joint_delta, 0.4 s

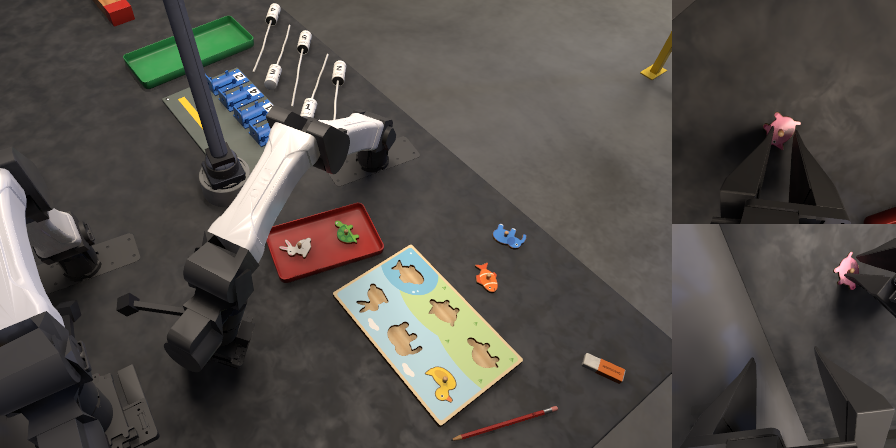R joints 2 27 72 84 92 -2, 397 -296 970, -4 -3 -100, -6 100 -3, 75. L joints 53 55 49 70 75 107, 305 -172 876, -14 -23 -96, -79 61 -3, 26. Camera 751 -123 1697, -54 26 -80, 44 90 0

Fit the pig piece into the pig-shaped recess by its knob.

L500530449532501500500
